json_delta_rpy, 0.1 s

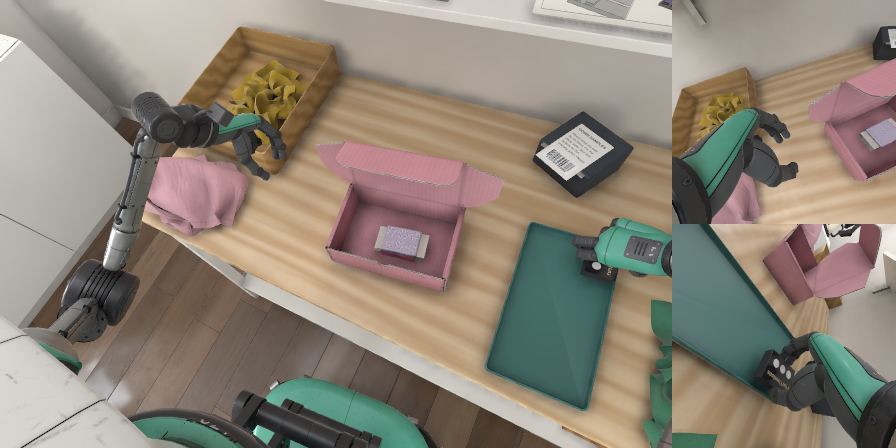R 572 -434 48, 35 -4 -94, 12 99 0, 44, tips 14 18 124, 23 78 126, 6 78 125, -10 40 60, -21 40 55. L 541 162 188, -16 -34 -93, -99 1 17, 40, tips 15 -20 124, 23 -74 125, 6 -74 125, -10 -40 66, -22 -39 60. Base. Camera 213 -214 776, 36 32 -88, 34 -92 -19

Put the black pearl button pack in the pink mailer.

{"right": {"position": {"x": -0.1, "y": -0.5, "z": 3.3}, "grip": 0.31}}
